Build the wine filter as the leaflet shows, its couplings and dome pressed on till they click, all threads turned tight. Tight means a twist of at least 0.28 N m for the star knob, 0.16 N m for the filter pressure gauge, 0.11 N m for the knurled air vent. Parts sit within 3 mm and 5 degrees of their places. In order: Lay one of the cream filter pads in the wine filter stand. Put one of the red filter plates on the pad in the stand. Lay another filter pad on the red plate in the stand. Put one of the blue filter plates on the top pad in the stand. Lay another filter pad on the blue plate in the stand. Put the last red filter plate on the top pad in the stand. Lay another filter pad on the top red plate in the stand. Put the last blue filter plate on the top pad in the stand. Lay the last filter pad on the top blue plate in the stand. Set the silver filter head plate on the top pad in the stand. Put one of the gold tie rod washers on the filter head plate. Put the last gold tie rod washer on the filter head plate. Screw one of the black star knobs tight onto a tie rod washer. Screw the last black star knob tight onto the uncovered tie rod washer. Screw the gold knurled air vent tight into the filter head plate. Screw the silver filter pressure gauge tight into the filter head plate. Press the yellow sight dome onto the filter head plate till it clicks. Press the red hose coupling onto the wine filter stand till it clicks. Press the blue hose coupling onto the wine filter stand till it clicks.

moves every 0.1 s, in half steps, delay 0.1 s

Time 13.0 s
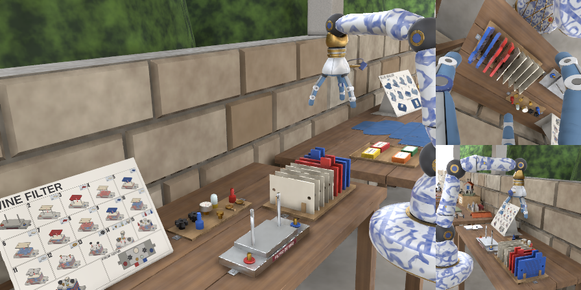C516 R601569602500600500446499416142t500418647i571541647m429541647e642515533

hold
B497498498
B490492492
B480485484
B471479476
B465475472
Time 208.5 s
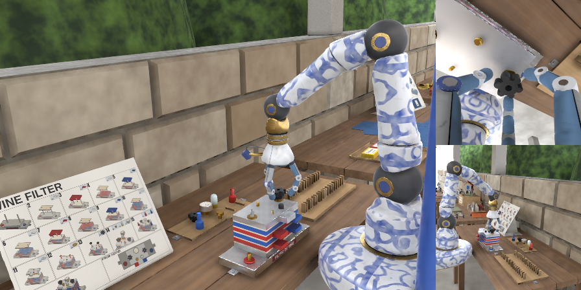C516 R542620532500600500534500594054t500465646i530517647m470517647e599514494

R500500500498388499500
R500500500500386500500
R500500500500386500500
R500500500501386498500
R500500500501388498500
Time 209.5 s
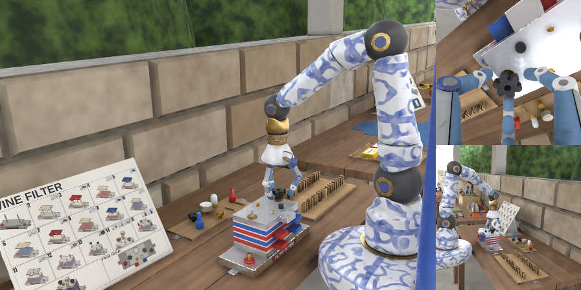C516 R541620532501600500401501490054t500465646i530517647m470517647e599514494

R502500501498388499500
R502500501498388499500
R500500500500388500500
R500500500500388500500
R500500500501388498500
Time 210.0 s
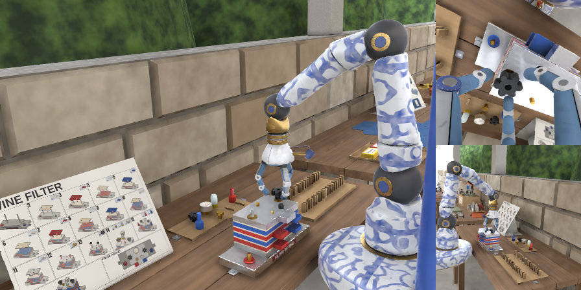C516 R542620532500600500446500416054t500465646i530517647m470517647e599514494

R500500500501388498500
R501500498500412500500
R500500500500454500500
hold
hold
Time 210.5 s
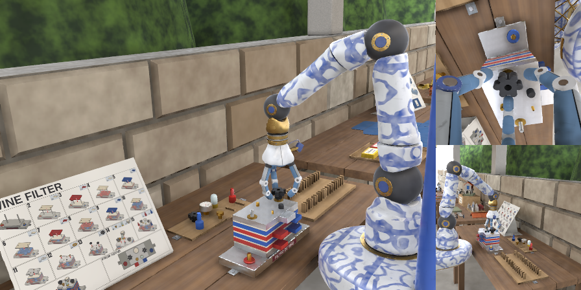C516 R542620532501600500514500401054t500465646i530517647m470517647e599514494

hold
Rt500505500i495497500m505497500
Rt500510500i490494500m510494500
Rt500511500i490494500m511494500
Rt500511500i490494500m511493499
Rt500503499i496498498m505497498
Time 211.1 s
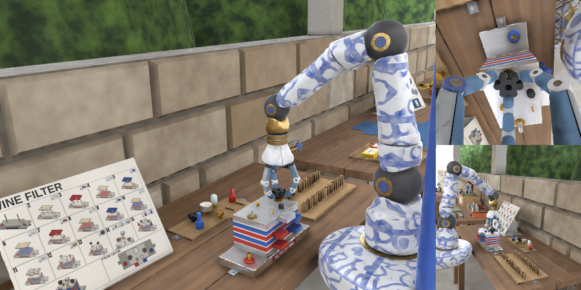C516 R542620532501600500514500401033t500476647i521512647m479512647e599514494

Rt500510495i485491492m515491492
Rt500518490i476486484m524486484
R500498500t500521489i472484482m528484481
R500496500500524500500m527485482
R500496500500566500500
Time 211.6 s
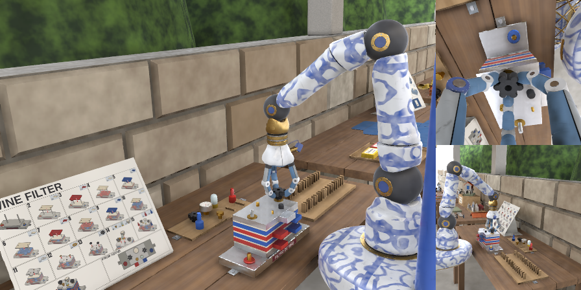C516 R542620532501600500508500400028t500478645i519510645m482511646e599514494

R500496500499598502500t500519491i475487485m525485484
R500496500501610503500t500520490i473486483m526484483
R500496500502612501500t500523488i470484480m529482479
R500496500500612500500t500526485i467482476m532481475
R500496500499610502500t500527485i466482475m534480474
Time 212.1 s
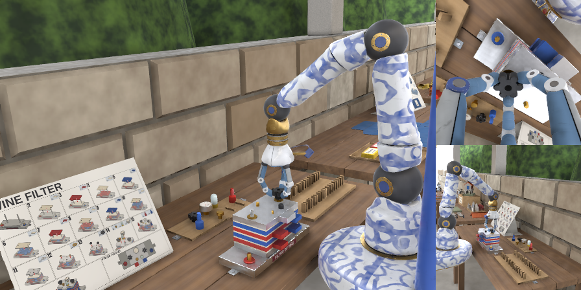C516 R542621532501600500424500435028t500478645i519510645m482511646e599514494

R501496498499610502500
R501496498500612500500
R501496498500612500500
R501496498502612501500
R501496498502612501500
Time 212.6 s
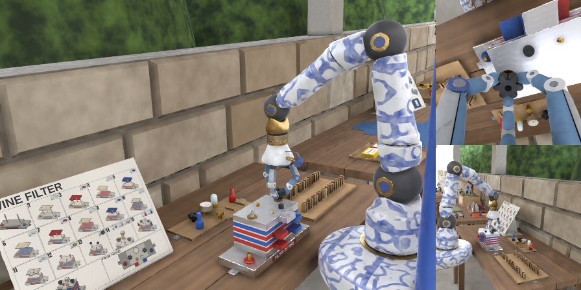C516 R542621532500600500402501518027t500478645i519510645m482511646e599514494

R500496500500612500500
R498496499499612502500
R499496497502612501500
R499496497502612501500
R498496499502612501500
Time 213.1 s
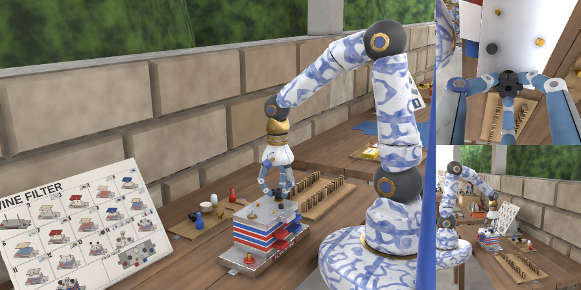C516 R542621532501600500471500596027t500479645i519511645m481511646e599514494

R500496500501612503500
R500496500502612501500
R498496499500612500500
R498496499500612500500
R500496500501612503500
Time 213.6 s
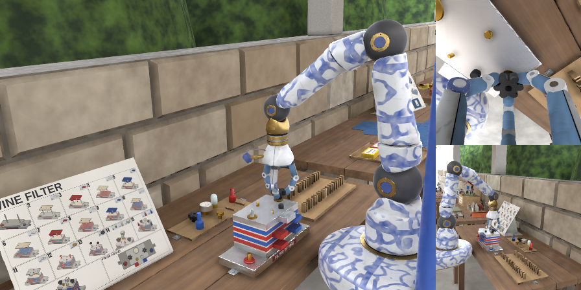C516 R542621532501600499557500582027t500479645i519511645m482511646e599514494

R500496500502612501500
R500496500502612501500
R498496499500612500500
R500496500500612500500
R500496500500588500500
